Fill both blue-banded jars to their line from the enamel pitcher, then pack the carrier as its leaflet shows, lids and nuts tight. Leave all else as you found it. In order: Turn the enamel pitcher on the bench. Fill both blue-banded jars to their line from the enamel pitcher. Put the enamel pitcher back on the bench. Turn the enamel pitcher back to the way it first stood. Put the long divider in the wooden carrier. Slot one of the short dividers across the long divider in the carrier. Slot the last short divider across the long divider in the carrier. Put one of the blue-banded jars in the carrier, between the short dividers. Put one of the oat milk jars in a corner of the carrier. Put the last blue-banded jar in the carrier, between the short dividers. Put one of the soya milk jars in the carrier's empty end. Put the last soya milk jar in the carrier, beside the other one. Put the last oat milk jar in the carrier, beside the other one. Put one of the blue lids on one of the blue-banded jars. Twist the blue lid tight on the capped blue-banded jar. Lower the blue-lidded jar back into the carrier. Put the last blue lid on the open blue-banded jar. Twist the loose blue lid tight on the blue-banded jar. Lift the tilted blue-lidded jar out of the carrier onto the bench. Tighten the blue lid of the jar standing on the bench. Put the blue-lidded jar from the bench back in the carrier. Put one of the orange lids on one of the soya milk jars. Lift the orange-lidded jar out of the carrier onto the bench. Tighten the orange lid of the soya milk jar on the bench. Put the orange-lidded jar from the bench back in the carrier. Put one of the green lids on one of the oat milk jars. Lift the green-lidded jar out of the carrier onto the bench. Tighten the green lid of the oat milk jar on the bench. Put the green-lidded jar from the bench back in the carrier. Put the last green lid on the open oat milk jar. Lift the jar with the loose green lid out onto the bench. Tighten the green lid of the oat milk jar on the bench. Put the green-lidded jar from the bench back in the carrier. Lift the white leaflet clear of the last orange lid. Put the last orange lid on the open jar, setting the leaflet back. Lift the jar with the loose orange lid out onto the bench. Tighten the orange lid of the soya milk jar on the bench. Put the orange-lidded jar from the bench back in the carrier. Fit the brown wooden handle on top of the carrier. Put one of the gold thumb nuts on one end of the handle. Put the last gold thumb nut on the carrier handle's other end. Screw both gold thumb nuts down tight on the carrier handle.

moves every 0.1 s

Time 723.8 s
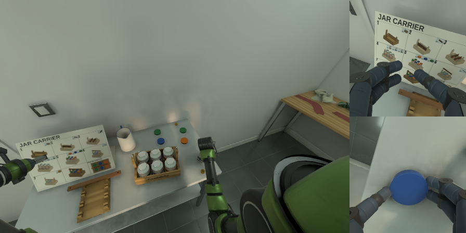C541 R551696375494600505436500423051t500467645i512535646m488534647e548660274 L358618319456564563582500557018t500518645i512483647m488483647e411651245 E480541

R497478499501499500500 L526510503501510501500t500517500i500483500m500483500
R487463499503495500500 L546519506502518501500t500523500i500476500m500476500
R476453498505491500500 L560526508504524502500t500526500i500473500m500473500
R465444497506487499500 L570531509505528502500t500519500
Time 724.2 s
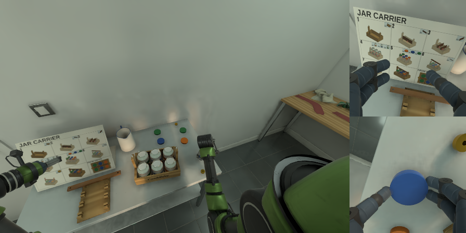C541 R547686374494600508439502421051t500467645i512535646m488534647e548660275 L370623321467563571591500542063t500541646i512460647m488460647e418655242 E480541

R458439496507486499500 L574532510507530502500
R455436495507485499500 L576532509508531501500
R454436494507484499500 L577532509509531500500
R452437493506483499500 L577532507510531500500
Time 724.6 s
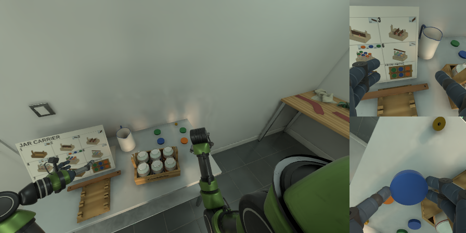C541 R532665373493599515454510412051t500467645i512535646m488534647e545659279 L396634325493555583600500508085t500552646i512450647m488450647e432659234 E480541

R449441490505482500500 L577532506511530499500
R444449484503480500500 L577532506512529498500
R439460478501478500500 L578532506512529497500
R434477472498475499500 L578532506513528496500
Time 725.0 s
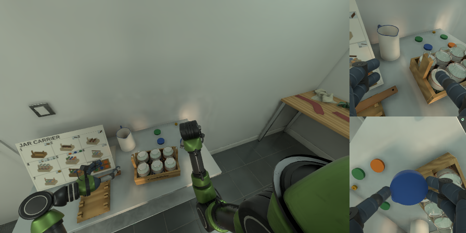C541 R513647369491598518476515404051t500467645i512535646m488534647e538656286 L424645328523544587597500474085t500552646i512449647m488449647e443661225 E480541

R432494468495474498500 L577532506513528495500
R433511465493473498500 L575532508513526493500
R436524464491473497500 L571531509512524493500
R440534465491473496500 L559527509509519493500
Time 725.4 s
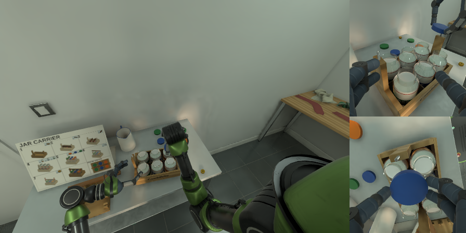C541 R491648357490599508507509401051t500467645i512535646m488534647e532656286 L450656331552528581584500446085t500552646i512449647m488449647e446661221 E480541

R446538467492473496500 L544521507506514495500
R461537475494479497500 L526512504504508497500
R476532484496487499500 L512505502
R490521492498494500500
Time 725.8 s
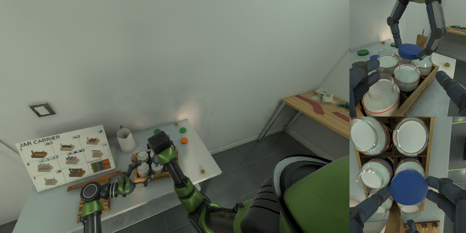C541 R475660348494600498532500405051t500467645i512535646m488534647e531657281 L462661332563521575577500436085t500552646i512449647m488449647e446661222 E480541

hold
hold
hold
hold
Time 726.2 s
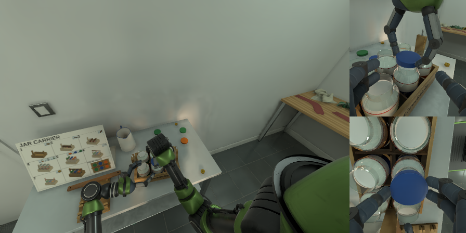C541 R474663347494600498534500406051t500467645i512535646m488534647e531657280 L462661333563521575577500436085t500552646i512449647m488449647e445661222 E480541

hold
hold
hold
L500500500
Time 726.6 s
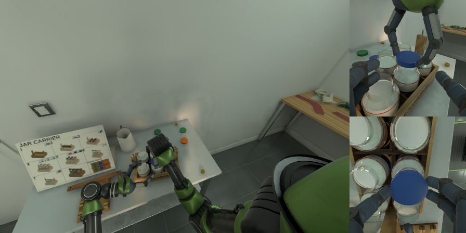C541 R474663347493600498534500406051t500467645i512535646m488534647e531657280 L462661333563521575577500436085t500552646i512449647m488449647e445661222 E480541

hold
hold
hold
R501504499
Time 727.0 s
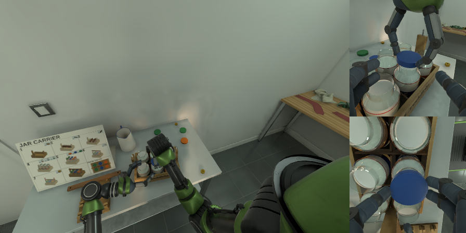C541 R474663347493600498534500406051t500467645i512535646m488534647e531657280 L462661333563521575577500436085t500552646i512449647m488449647e445661223 E480541

R501508500
R501510500
R501509500
R501508499
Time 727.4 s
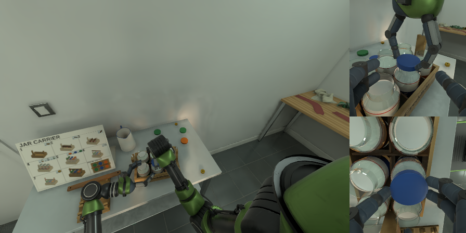C541 R474666348494600498534500406051t500467645i512535646m488534647e532657279 L462661333563521575577500436085t500552646i512449647m488449647e445661223 E480541

R501508499
R501506499
hold
hold
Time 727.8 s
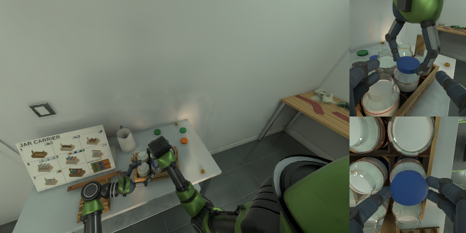C541 R474667348493600498534500406051t500467645i512535646m488534646e533658278 L462661333563521575577500436085t500552646i512449647m488449647e445661223 E480541

hold
Rt500519495i500484497m500483497
Rt500531489i500474493m500474493
R501501499500508500500t500534487i500471492m500471492
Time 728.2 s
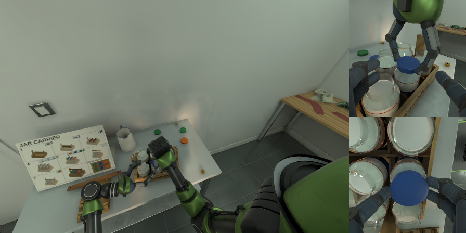C541 R475667348493600497534500406049t500468645i512534646m488533646e533658278 L462661333563521575577500436085t500552646i512449647m488449647e445661223 E480541

R501501499500523500500t500534486m500470491
R501501499500537500500t500534487i500471492
R501501499501545500500
R501500499501547500500
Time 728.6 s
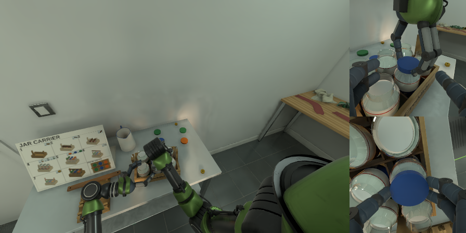C541 R475668348493600499501499400048t500468645i512534646m488533646e531657279 L462661333563521575577500436085t500552646i512449647m488449647e445661223 E480541

R500500498501548500500
R500498499501540500500
R500494499501525500500
R500488500501507500500 L504500503
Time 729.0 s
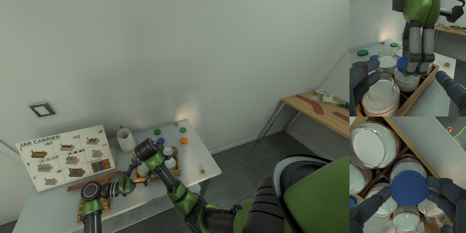C541 R475668348493600503455500411048t500468645i512534646m488533646e526656281 L462661333563521575577500436085t500552646i512449647m488449647e445661223 E480541

R501480499501492500500 L509502508
R500474499500477500500 L515503514
R500471499500463500500 L519505517499500500500
R500472500500450500500 L520505519
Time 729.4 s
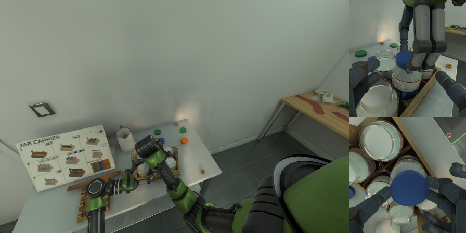C541 R475661347493600501474500403048t500468645i512534646m488533646e526655282 L466662337563521575577500436085t500552646i512449647m488449647e445661225 E480541

R501474500500442500500 L520506520
R501480500500447500500 L518505519
R500487500501461501500 L516505517
R500494499501478501500 L512503513t500492500i500508500m500508500
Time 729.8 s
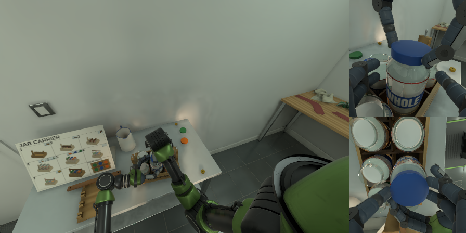C541 R475654347494600497534499406048t500468645i512534646m488533646e527655284 L472664344563521575577500436085t500552646i512449647m488449647e443660229 E480541

Lt500489500i500511500m500512500
L503500502t500489500i500511500m500512500
Lt500488500i500512500m500512500
Lt500501500i500512500m500499500
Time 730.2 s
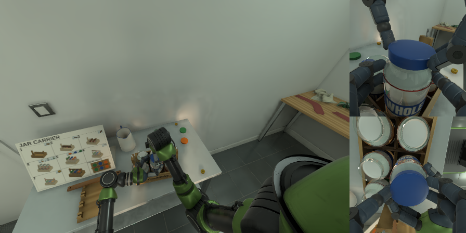C541 R475654347494600497542500409048t500468645i512534646m488533646e528655284 L474665346563521575577500436066t500542646i512460647m488459647e443660231 E480541

Lt500487498i500509499m500509499
Lt500473493i500518496m500520496
Lt500461488i500526493m500529493
Lt500463489
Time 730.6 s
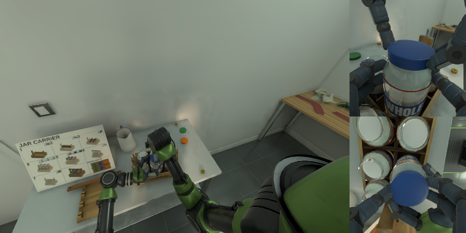C541 R474654347493600497542500409048t500468645i512534646m488533646e528655284 L474665346563521575577500436063t500540645i512461647m488459647e443660231 E480541

Lt500463489i500529493m500531493
R501498499500505500500
R502498499500515500500
R502498499500524500500
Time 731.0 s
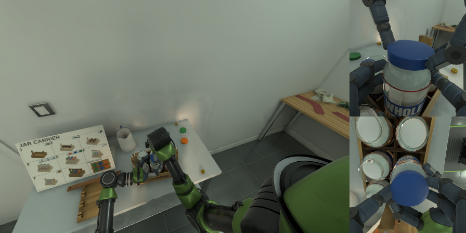C541 R474654347493600497537500407048t500468645i512534646m488533646e528655284 L474665346563521575577500436063t500540645i512461647m488460647e443660231 E480541

R501498498500530500500 L500499499
R501498498500531500500
R501499498500531500500
R501499499500531500500
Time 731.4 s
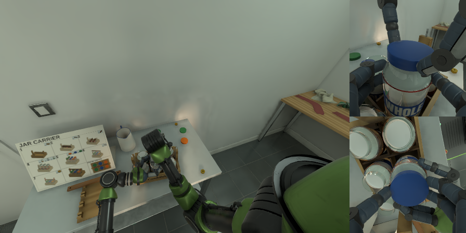C541 R475654347492600499502500400048t500468645i512534646m488533646e526655284 L474665346563521575577500436063t500540645i512461647m488460647e443660231 E480541

R501499499500531500500
R501498499500531500500
R501498499501531500500
R501498499501526499500
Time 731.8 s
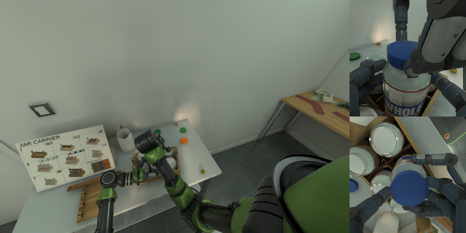C541 R475654347492600502467499406048t500468645i512534646m488534646e522653285 L474665346563521574576500435062t500540645i512461647m488459647e443660231 E480541

R501498499501517499500
hold
R501499499500504500500
hold
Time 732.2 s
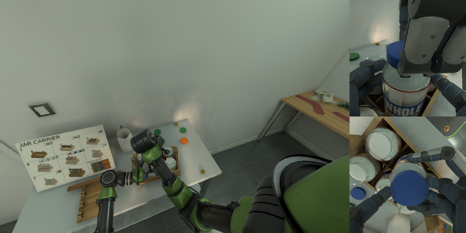C541 R475654347493600503454500411048t500468645i512534646m488534646e521653285 L474665346564521574575500434062t500539645i512461647m488459647e443660232 E480541

hold
hold
R501500499t500517496i500485497m500484497
Rt500499500i500499500m500499500
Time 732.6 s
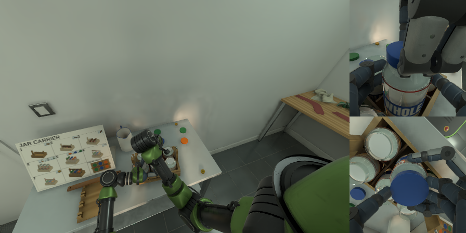C541 R475654347493600503454500411049t500468645i512534646m488534647e521653285 L474665346564521574575500434062t500539645i512461647m488459647e443660232 E480541

Rt500499500i500501500m500501500
Rt500498500i500503500m500503500
R501499498500501500500t500498500i500504500m500503500
Rt500495500i500505500m500504500
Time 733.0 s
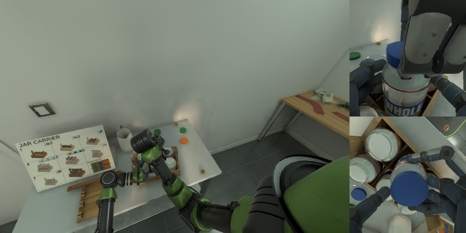C541 R475654347493600503453500412055t500465645i512537646m488537647e521653285 L474665346563521575576500436062t500539645i512461647m488459647e443660231 E480541

Rt500495500i500503500m500503500
Ri500501500m500501500
R500500499500488500500
R500501499500465500500
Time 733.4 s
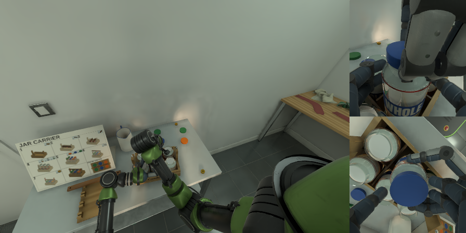C541 R475654347493600503455500411062t500460645i512540646m488539647e521653285 L474665346563521575577500436062t500539645i512461647m488459647e444660231 E480541

R500502499500457500500t500509501i500492501m500492500
R500500500501468500500t500512501i500488501m500488500
Rt500512500i500488500m500488500
R500499499t500501500i500499500m500499500
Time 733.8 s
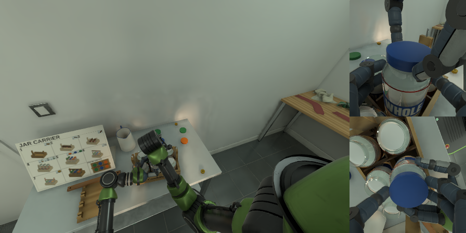C541 R474655347493600501492500400051t500466646i512534647m488534647e524655283 L473665346563521575577500436062t500539645i512461647m488459647e443660231 E480541

Rt500514496i500490497m500489497
Rt500527490i500480494m500479494
Rt500536485i500472491m500471491
R501499499
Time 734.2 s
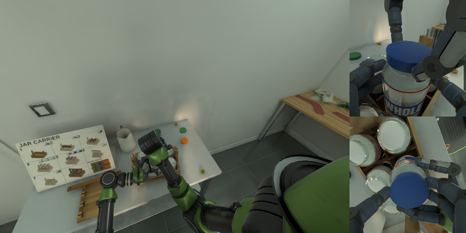C541 R475655347493600501492500400048t500468645i512533647m488534647e525655283 L474665346562521575577500436062t500539645i512461647m488459647e444660231 E480541

Ri500471491m500470491
hold
R501499499500504500500
R501499499500512500500 Lt500465490i500530492m500532492
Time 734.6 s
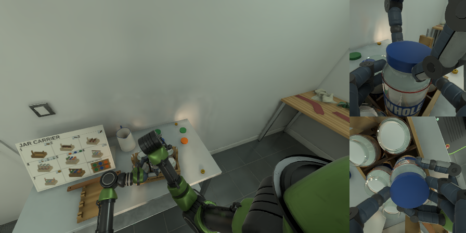C541 R475655347493600501491500400048t500468645i512533647m488534647e525655283 L474665346562521575577500436062t500539645i512461647m488459647e443660231 E480541

R501499499500519500500
R500498499500524500500
R500498499500526501500
R500499499501527501500
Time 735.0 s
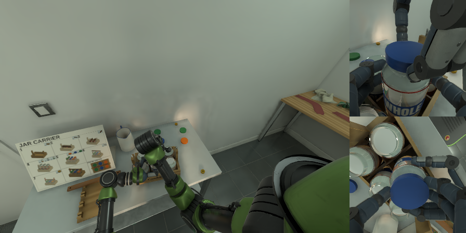C541 R475655347493600502469499405048t500469645i512532646m488535647e523654284 L473665346564521574576500435062t500539644i512460647m488458647e443660232 E480541

R500499499501523500500t500518495i500486497m500483497
Rt500501500i500501500m500499500 Li500532492m500534491
R500498500500508500500t500499500i500502500m500501500
R500499500t500498500i500503500m500502500
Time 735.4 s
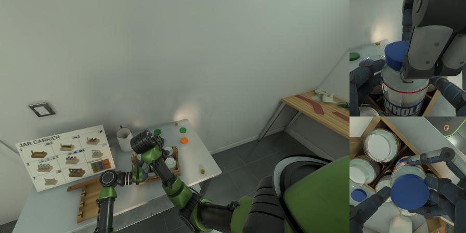C541 R475655347494600503452500413052t500467645i512534646m488537647e521653285 L473665346564521574576499435062t500538644i512460647m488458647e443660232 E480541

Rt500497500i500503500m500503500
Rt500495500i500504500m500504500
Rt500494500i500504500m500502500
Rt500496500m500500499
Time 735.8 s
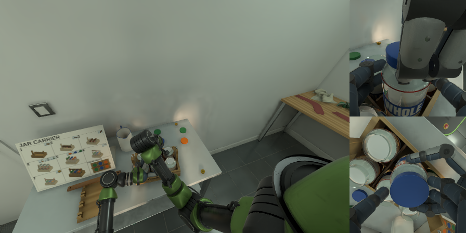C541 R475655347493600503450500413060t500462645i512538646m488540647e521653285 L474665346563521575577500436062t500539644i512460647m488458647e443660231 E480541

R500499499500491500500i500501501m500499500
R500499499500474500500t500500501
R500499499500458500500i500499500
R501499499500450500500
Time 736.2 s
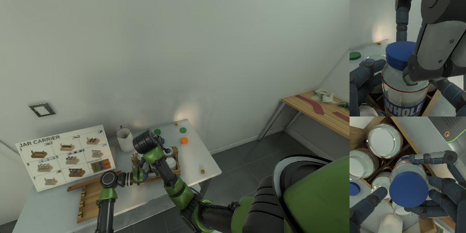C541 R475655347493600501472499404062t500460646i512539647m488539647e523654284 L474665346563521575577500436062t500539644i512460647m488459647e444660231 E480541

R501499499501457500500t500508500i500492500m500492500
R501499499501474501500t500512500i500488500m500488500
R500499499501489501500t500512500i500488500m500488500
Rt500506499i500496499m500496499
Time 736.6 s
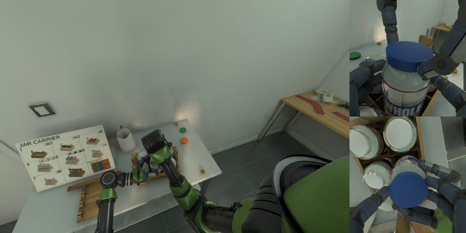C541 R474655347493600499510500400051t500466646i512533647m488534647e526655283 L474665346563521575577500436062t500539644i512460647m488459647e443660231 E480541

Rt500519494i500486496m500486496
Rt500532487i500476492m500476492
Rt500535485i500472491m500472491
Rt500535486i500471491m500470491
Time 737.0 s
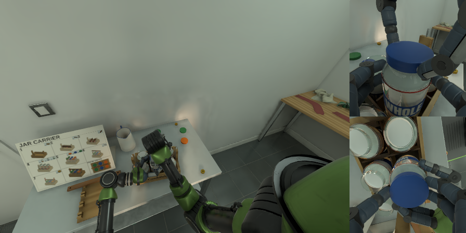C541 R474655347493600499510500401048t500468645i512533646m488534647e527655283 L474665346563521575577500436062t500539644i512461647m488459647e443660231 E480541

R501499499500504500500
R501499499500512500500
R501499499500519500500
R501499499500524500500
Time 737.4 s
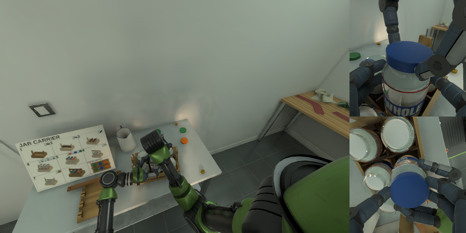C541 R475655347493600500500500400048t500468645i512533646m488534647e526655283 L474665346563521574576500435062t500539644i512461647m488459647e443660231 E480541

R501499499500525500500
R501499499500527500500
R500498499501523500500t500518495i500485497m500484497
Rt500501500i500500501m500499500
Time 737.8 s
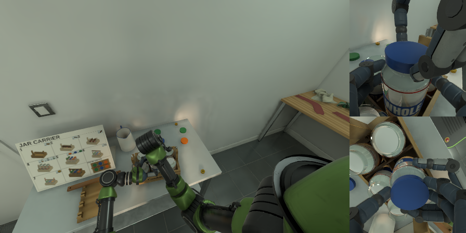C541 R475655347493600501473499404047t500469644i512531646m488535647e523654284 L473665346564521574576500434062t500538644i512460647m488458647e443660232 E480541

R499499499t500498500i500503500m500501500
Rt500497500i500505500m500501500
Rt500497500i500504500m500502500
Rt500495500i500505500m500503500
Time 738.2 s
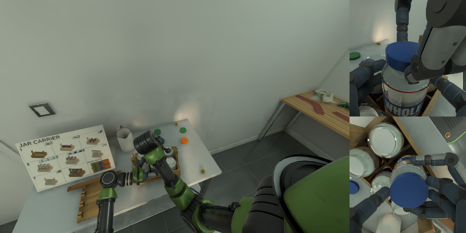C541 R475655347493600502468500405055t500465645i512536647m488537647e523654284 L474665346563521575576499436062t500539644i512460647m488458647e443660231 E480541

Rt500494501i500503500
Rt500496501m500501500
hold
hold
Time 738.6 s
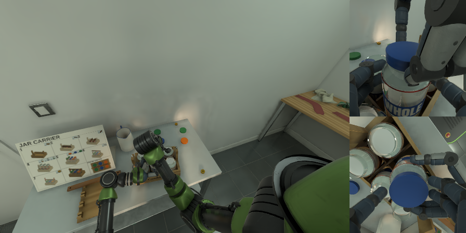C541 R475655347493600502468500405062t500460646i512539647m488539647e523654284 L474665346563521575577500436062t500539644i512460647m488458647e443660231 E480541

R501499499500492500500
R500499499500476500500
R500499499500462500500
R500499499500454500500
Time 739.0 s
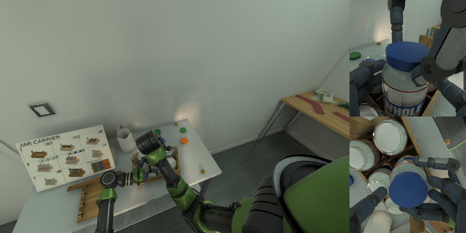C541 R475655347493600500489500401062t500460646i512539647m488539647e525654283 L474665346563521575577500436062t500539644i512460647m488458647e444660231 E480541

R500499499500461501500t500508500i500492500m500491500
R501499499500476501500t500512500i500488500m500488500
Rt500512500i500488500m500488500
Rt500501499i500500499m500498499
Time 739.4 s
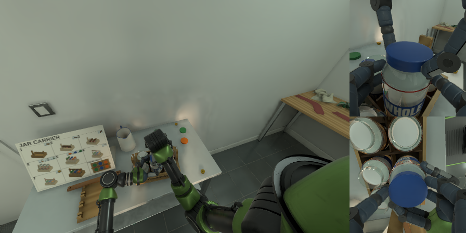C541 R474655347493600498524500403051t500465646i512533647m488533648e527655283 L474665346563521575577500436062t500539644i512461647m488459647e443660231 E480541

Rt500515496i500491498m500489497
Rt500528490i500480494m500479493
Rt500537485i500472492m500472491
Rt500535486m500471491
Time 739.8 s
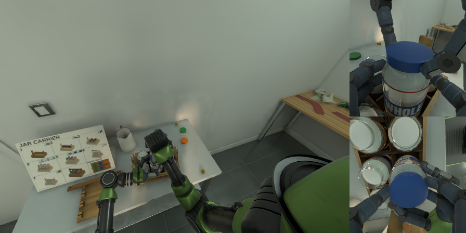C541 R474655347493600498523500403049t500467645i512533646m488533647e527655283 L474665346563521575577500436062t500539645i512461646m488459647e443660231 E480541

Ri500472491m500470490
hold
R500499499501503500500
R500499499501511500500
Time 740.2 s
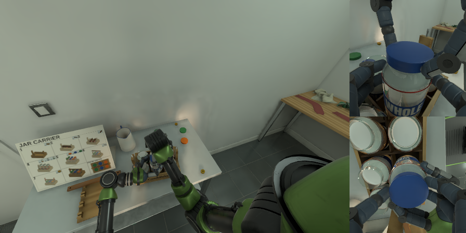C541 R474655347493600498523500403048t500467645i512533646m488533647e527655283 L474665346562521575577500436062t500539645i512461646m488459647e443660231 E480541

R501499499500519500500
R501498499500523500500
R501498499500525500500
R500498499501526500500
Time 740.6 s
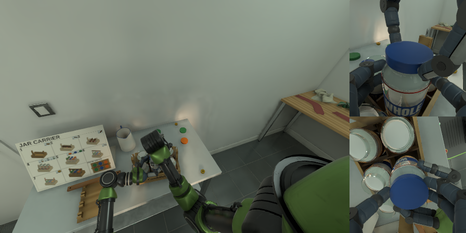C541 R475655347493600499501499400048t500468644i512531646m488535647e526655283 L473665346564521574576500435062t500539644i512460646m488459647e443660232 E480541

R499499499501522500500i500474493m500467490
R499499499 Lt500467492i500531492
R498498499500507501500t500532488i500478493m500465489
hold
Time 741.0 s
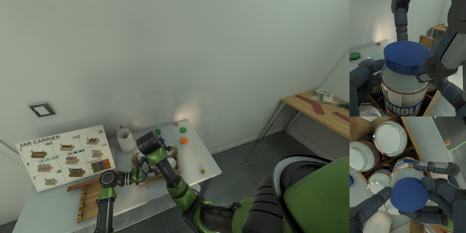C541 R475655347493600501483500402045t500469644i512528646m488535647e524654283 L473665346564521574576499435062t500538644i512459646m488458647e443660232 E480541

hold
hold
Rt500517496i500489498m500482497
Rt500499500i500500501m500499500
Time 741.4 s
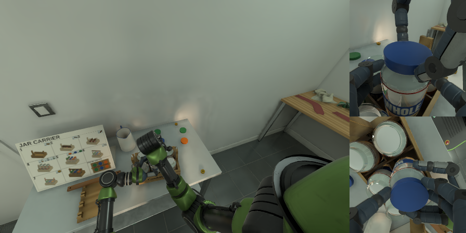C541 R475655347493600501482499402046t500469644i512528646m488535647e524654283 L473665346564521574576499435062t500538644i512459646m488457647e443660232 E480541

Rt500499500i500501500m500501500
Rt500498500i500502500m500502500
R499499500t500498500i500502499m500503500
Rt500495501i500507500m500505500
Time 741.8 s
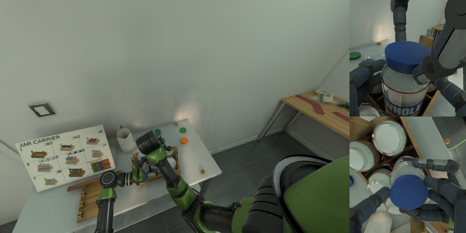C541 R475655347493600501481500402053t500465644i512533646m488538647e524654284 L473665346563521575577499436062t500538645i512460646m488458647e443660231 E480541

Rt500494501i500507500m500502500
Rt500495501i500507500
Rt500498500i500503500
Lt500465491
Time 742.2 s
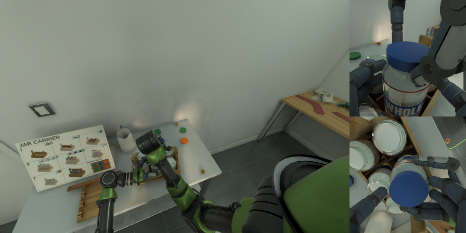C541 R474655347492600501481500402063t500459645i512540646m488540647e524654284 L474665346563521575577500436062t500540645i512461646m488459646e443660231 E480541

R501499499500494500500i500499500
R501499499500483500500
R501499499500479500500t500508500i500492500m500492499
R500499499501484500500t500512500i500488500m500488499
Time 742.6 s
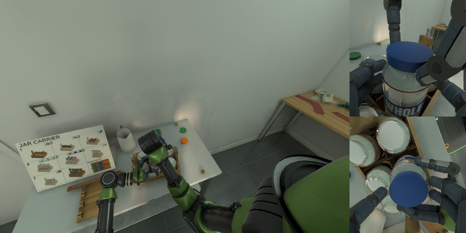C541 R475655347493600500495499400060t500461645i512538646m488538647e525655283 L474665346563521575577500436062t500540645i512461646m488459646e444660231 E480541

Rt500512501i500488501m500488500
Rt500500501i500499500m500499500
Rt500513497i500490498m500491498
R501500499t500526490i500480494m500480494
